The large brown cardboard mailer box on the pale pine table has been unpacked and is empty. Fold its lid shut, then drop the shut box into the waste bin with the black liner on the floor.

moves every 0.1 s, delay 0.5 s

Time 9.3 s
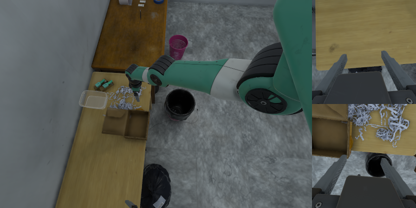C569 R473707342500600500507500600080e508603315 L465706184452588503507500600080e551632179 E414569

hold
E509500
E531500
E564500
E599500
E627500
E644500
E648500
E638500
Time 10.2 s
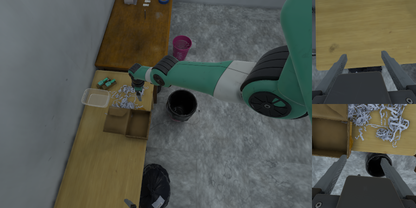C569 R484707344500600500516500599080e516603314 L460706188453588508516500599080e546632174 E420569

E615500
E582500
hold
hold
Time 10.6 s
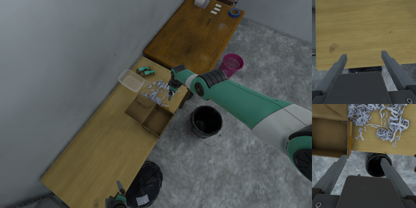C569 R545707337500600500565500576080e557603294 L443706216464588531565500576080e509632159 E451569

hold
hold
hold
hold
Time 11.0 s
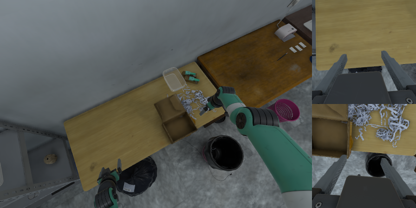C569 R584707310500600500590500543080e577603267 L442706240479588543590500543080e480632162 E475569

hold
B500499498
B502496489
B503490477
B505484463
B506479451
B508475440
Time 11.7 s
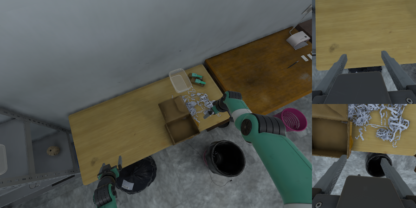C569 R585707308500600500591500541080e578603265 L442706242480588544591500541080e478632163 E476569

B509471431
B509468425
B509467421
B509466419
